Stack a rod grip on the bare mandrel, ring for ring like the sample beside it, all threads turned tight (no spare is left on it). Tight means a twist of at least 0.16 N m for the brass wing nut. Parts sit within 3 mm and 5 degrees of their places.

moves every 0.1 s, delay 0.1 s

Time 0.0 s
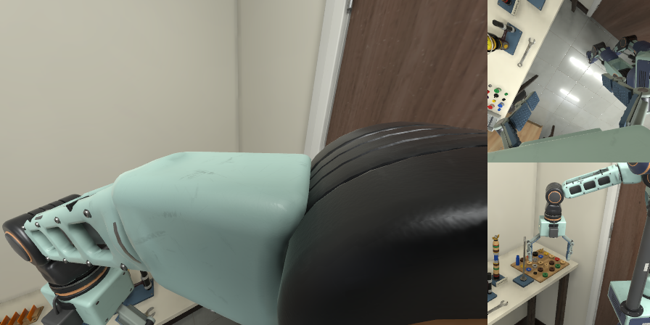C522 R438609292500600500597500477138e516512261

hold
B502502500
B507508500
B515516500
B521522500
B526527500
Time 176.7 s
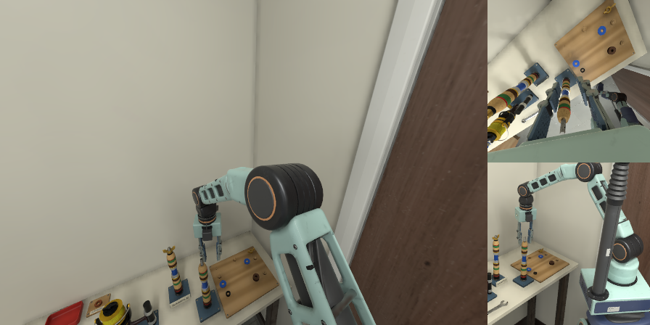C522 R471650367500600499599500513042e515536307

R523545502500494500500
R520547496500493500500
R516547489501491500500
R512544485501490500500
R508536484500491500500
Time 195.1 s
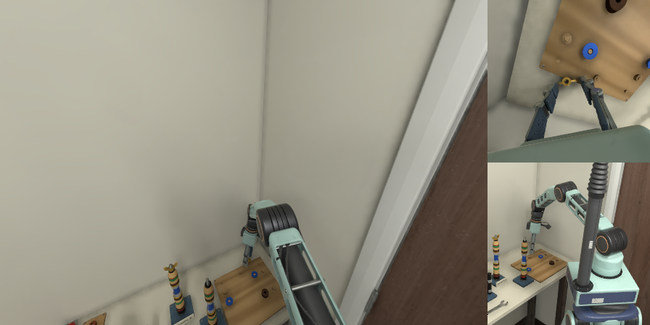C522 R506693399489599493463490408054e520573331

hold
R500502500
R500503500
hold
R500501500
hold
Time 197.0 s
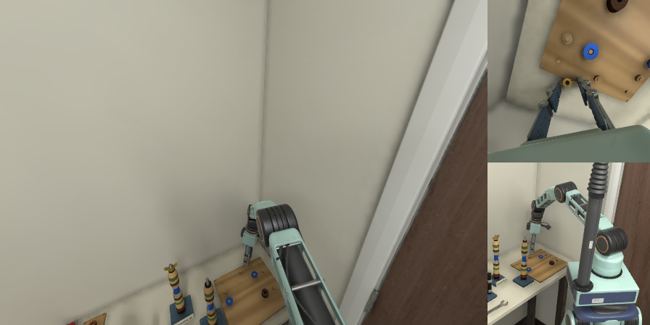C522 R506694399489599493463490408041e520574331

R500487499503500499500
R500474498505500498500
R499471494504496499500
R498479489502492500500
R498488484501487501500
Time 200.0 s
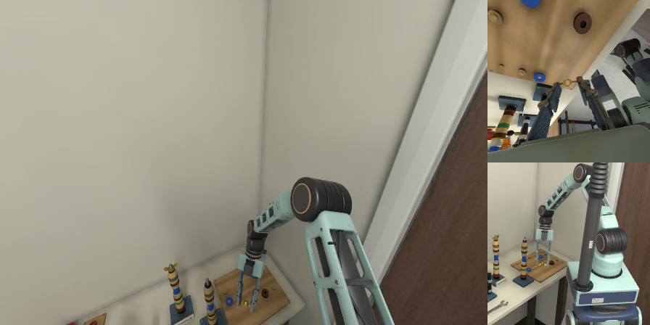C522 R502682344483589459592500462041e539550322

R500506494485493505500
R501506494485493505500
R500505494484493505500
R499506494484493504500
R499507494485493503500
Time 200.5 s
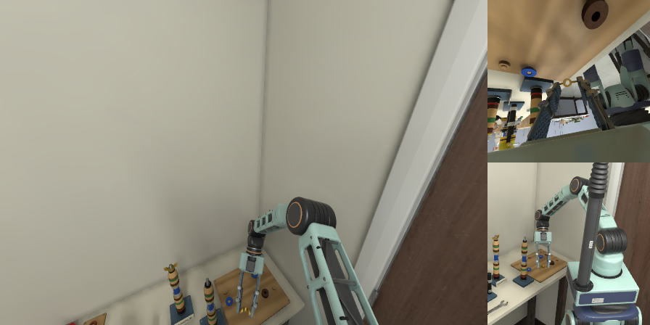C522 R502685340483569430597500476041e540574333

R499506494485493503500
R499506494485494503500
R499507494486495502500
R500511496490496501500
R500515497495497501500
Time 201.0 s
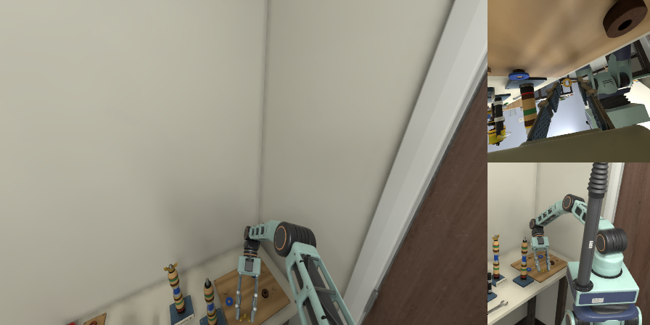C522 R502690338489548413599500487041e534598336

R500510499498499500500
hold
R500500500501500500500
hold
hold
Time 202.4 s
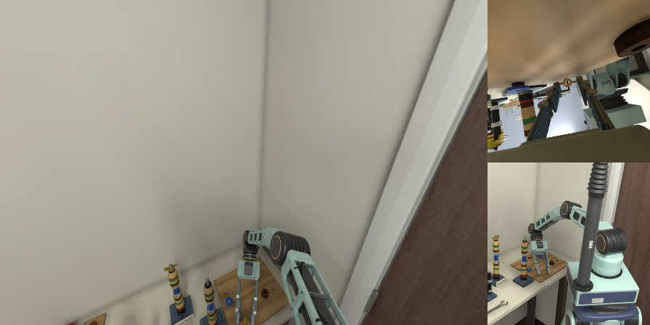C522 R501693337489547412599500488041e533603336

R500502500
R500502500
R500500500
hold
hold
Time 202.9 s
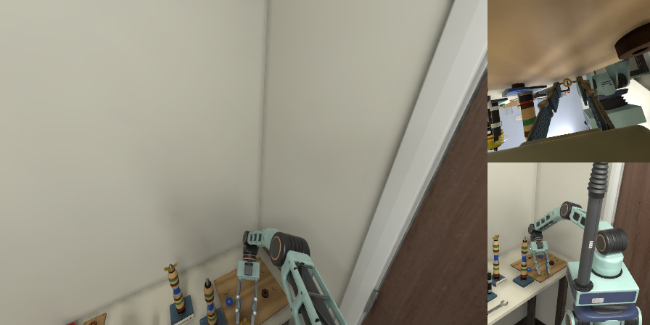C522 R501694337489547412599500488041e533603336

hold
hold
hold
R500500500500500500515
hold
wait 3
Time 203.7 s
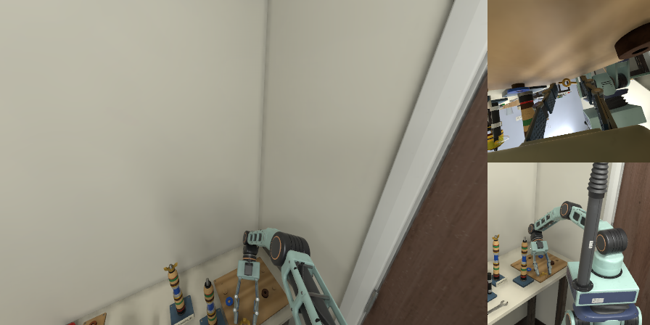C522 R502694337489547412599500488056e533603336

R500498500504500500500
R499496500509500499500
R500495499514500498500
R500496498517500498500
R500496498518500498500
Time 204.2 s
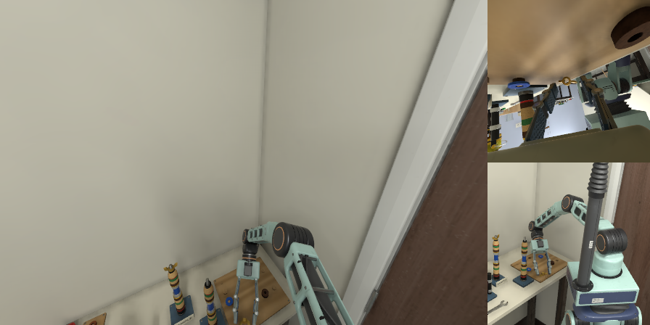C522 R501692337490560421599500488056e535585335

R499497498518500498500
R499498498518500498500
R500499497518500498500
R500499497518500498500
R500499498518500498500
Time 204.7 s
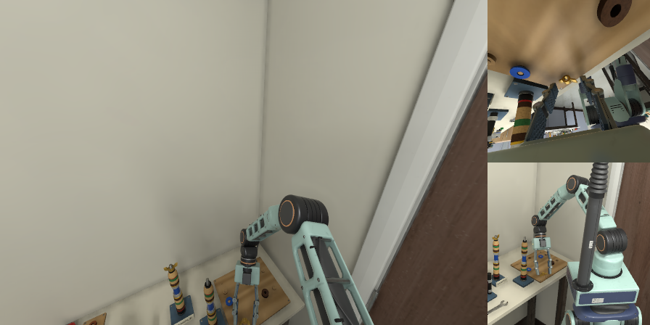C522 R501691335493584446599500488056e535560328

R500499498517500498500
R499499497517500498500
R499499497518500497500
R499499497518500497500
R499500497518500498500
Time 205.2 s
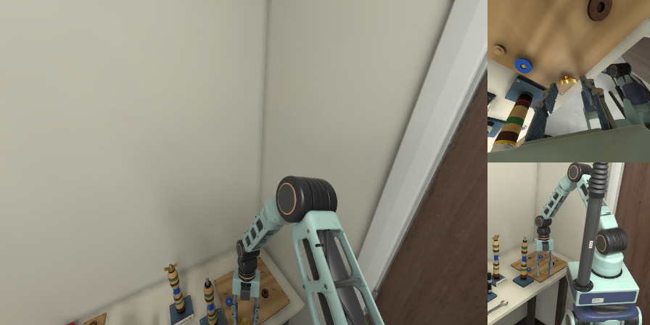C522 R501691334498597477599500488056e527543316

R499500497518500498500
R499500497518500498500
R498501496517500498500
R498501497515500498500
R499500498513500498500
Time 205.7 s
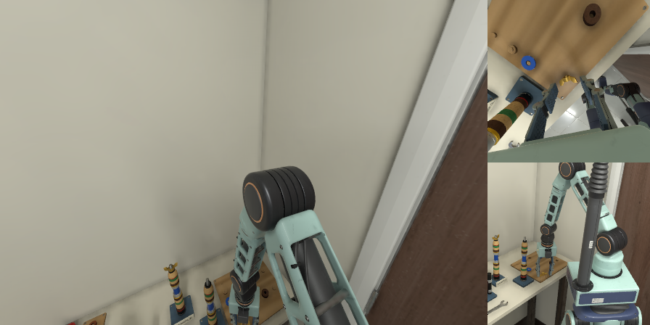C522 R501691332501600507599500488056e510536305

R500499499508500499500
hold
hold
hold
hold
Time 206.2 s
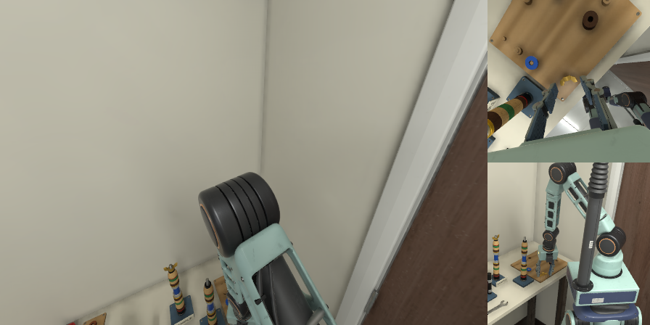C522 R501691332502598520599500488056e497536297

hold
hold
hold
R500501501500498500500
R500503502500496500500
R501504503500494500500
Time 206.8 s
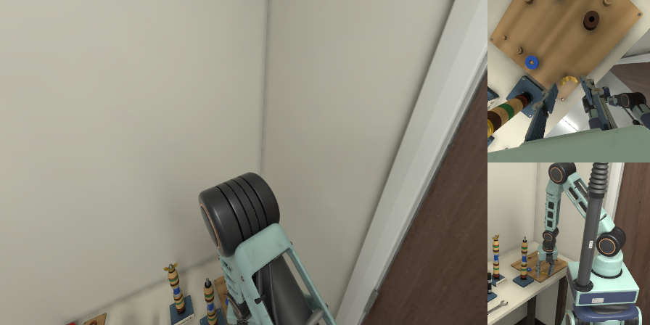C522 R501691332502598520600500491056e497537298

R501504504500494500500
R501504503500495500500
R501504501
hold
R500501500
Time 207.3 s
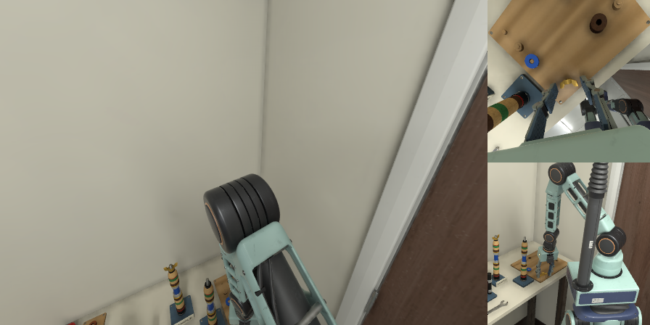C522 R501693333500598520600500498056e498538300

R500500500
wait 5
R500500500500500500480
hold
hold
hold
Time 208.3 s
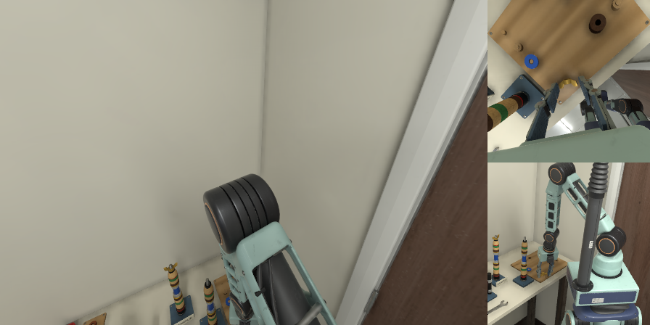C522 R501693333500598520600500498042e498538300

hold
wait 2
R500501500500501500490
hold
R500501500500500500500
hold
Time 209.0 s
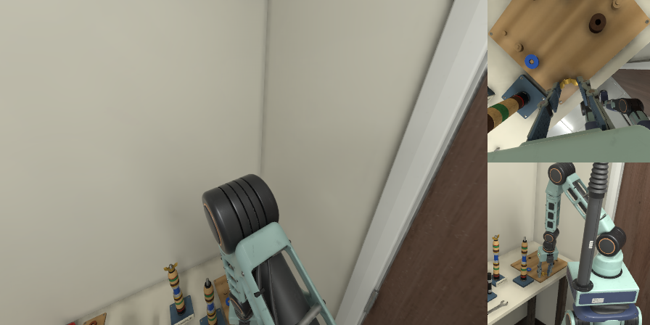C522 R501693333501598520600500497041e498538300

R500499501497500500500
R500494501492500500500
R501492503488500500500
R502494503484500501500
R501496504482501501500
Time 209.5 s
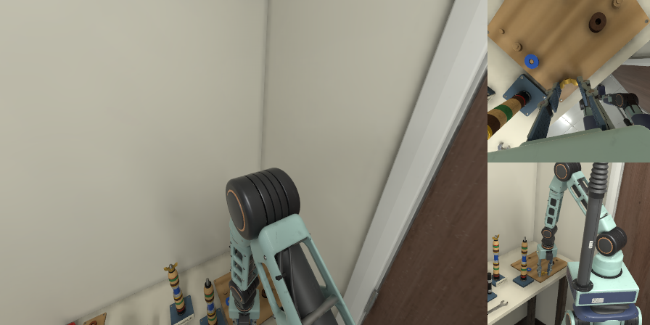C522 R501691334501600507600499497041e515537308

R501498504482501501500
R500500503482501501500
R500501502482501501500
R500501502482501502500
R500501502482501502500
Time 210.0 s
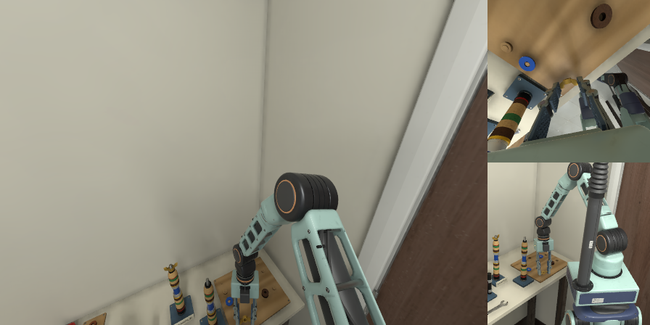C522 R501690335499596472600499495041e532549321

R501501502482502501500
R501502502482502500500
R500502502482501501500
R500502502482501501500
R501502501482501501500
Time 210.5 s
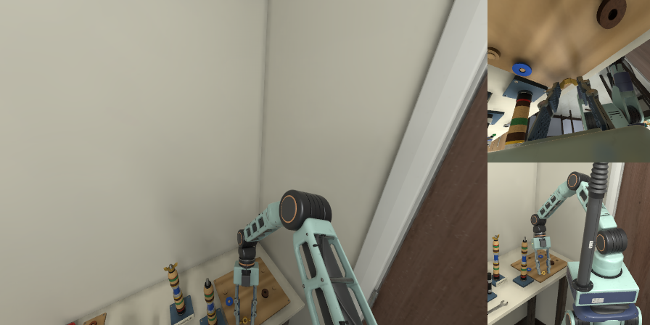C522 R501691336496583444600500493041e535564330

R501502501482501501500
R500502501482501501500
R500503501482501502500
R501503501484501502500
R501502500486501501500
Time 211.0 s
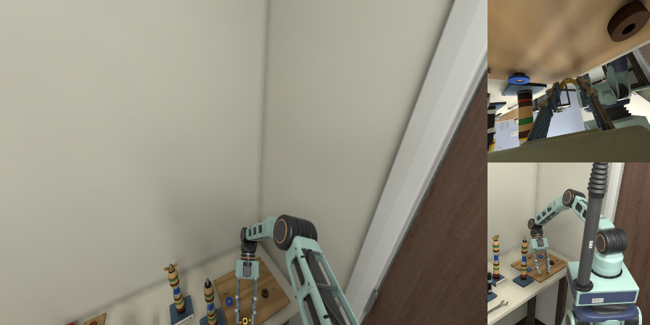C522 R502692337492557418600500491041e534595336

R500501500491500500500
R500501500496500500500
R500500500
hold
hold
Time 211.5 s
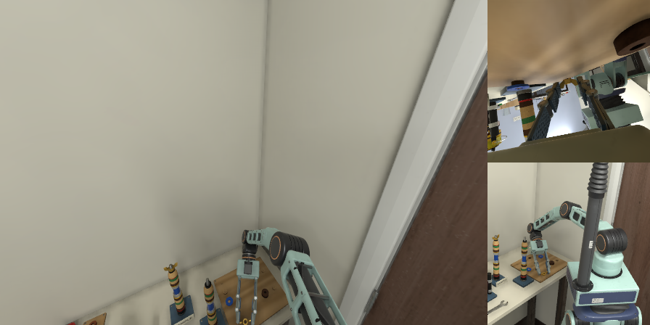C522 R502692338491547412599500490041e532603336

hold
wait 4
R500501500
R500502500
R500503500
R500503500
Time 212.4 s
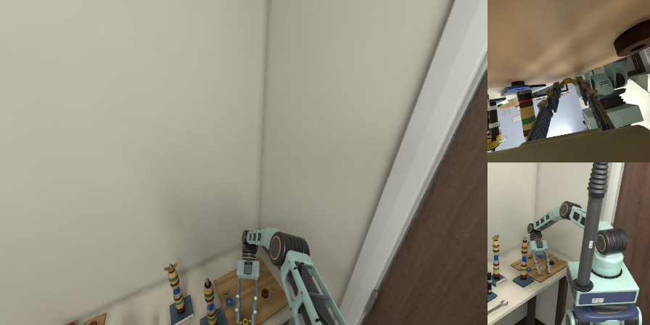C522 R502693338491547412599500490041e532604336

R500502500
R500500500
hold
hold
hold
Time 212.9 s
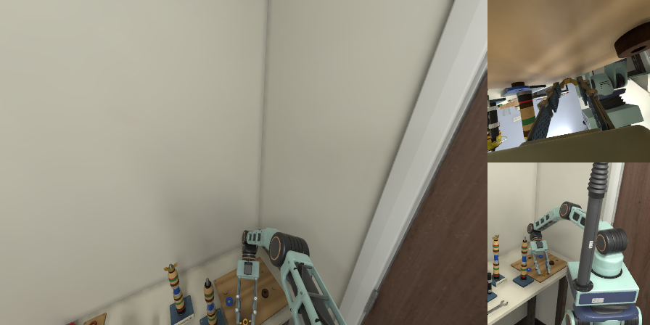C522 R502693338491547412599500490041e532604336

hold
hold
R500500500500500500515
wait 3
R500498500501500500500
R500492500505500500500
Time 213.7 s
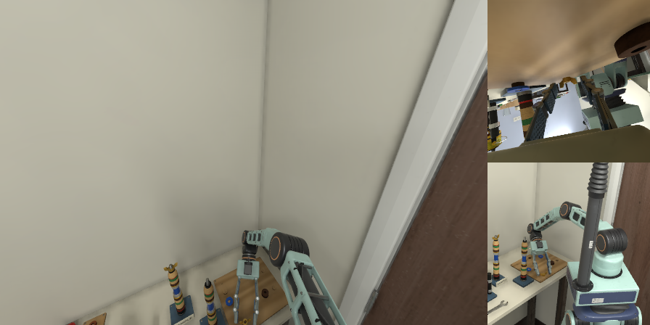C522 R502693337491547412599500490056e532603336

R500486499510500499488
R499486499514499499500
R499489499517498499500
R500493500517497498500
R500495500517497498500
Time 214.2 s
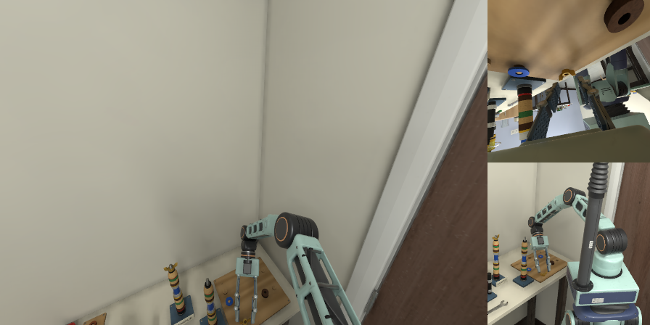C522 R501687337494567426600500492044e535576333

R500497500517496499500
R500497499517496500500
R499497499517497500500
R499497499517496500500
R500498499516495500500
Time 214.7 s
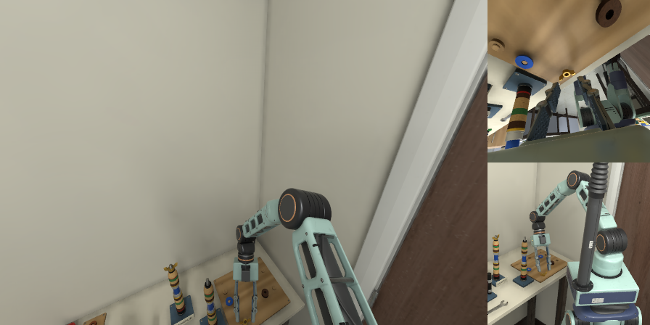C522 R501686337499587451600500499044e533554325

R500499499516494500500
R500499500515492501500
R499498499514490501485
R500499499512488502500
R500500499510486502500
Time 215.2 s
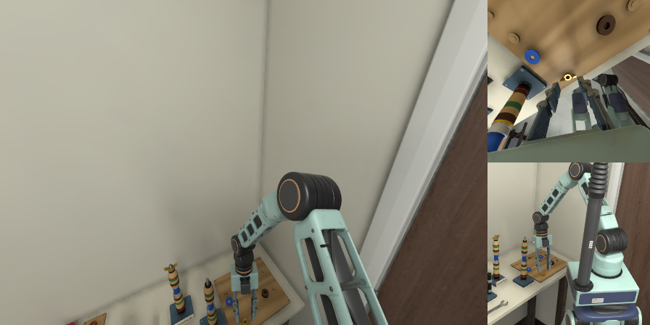C522 R501685336503597478599500514041e529541315

R500500499507484501500
R499500499505484501500
R499500500503484501500
R500500500502483501500
R500500499502483501500
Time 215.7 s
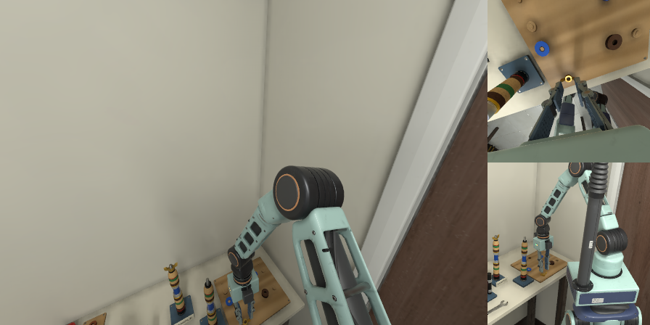C522 R501685336505599490590500543029e527538312

R500500499502482501500
R500500500502483501500
R501501500501483501500
R500501500501483501500
R500501500501483501500
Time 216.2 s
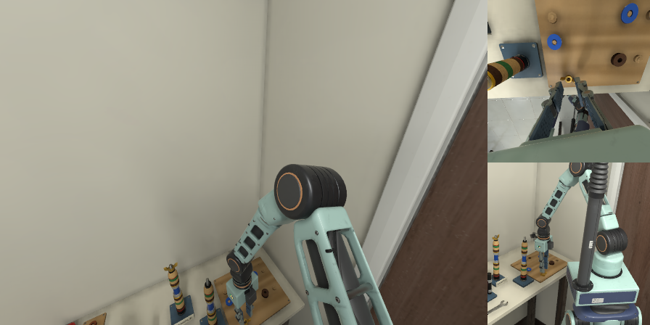C522 R501685336505600495571500570029e528537312

R500500500501483501500
R500500499501483501500
R501500499501483501500
R501501500501483502500
R500501500501483502500e511501503
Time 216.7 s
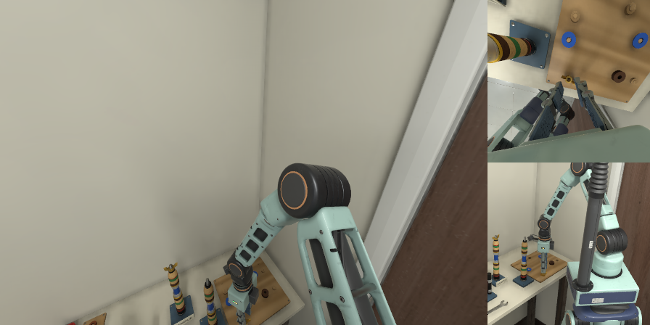C522 R501685335504600498544500590029e531537312

R500501500500483501500
R501500500500483501500
R501500500501483502500
R500500500501486502500
R500500500500490501500
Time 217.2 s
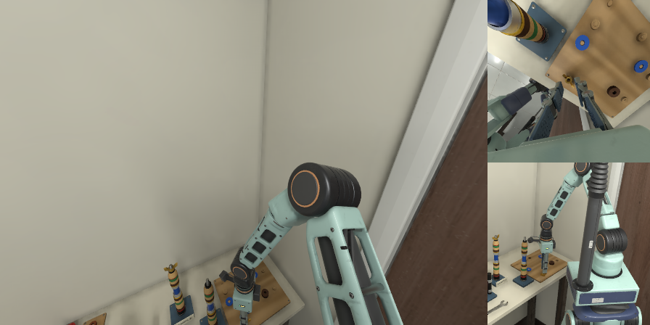C522 R502686335501600500513500599029e535537313

hold
R500500500500498500500
hold
hold
hold
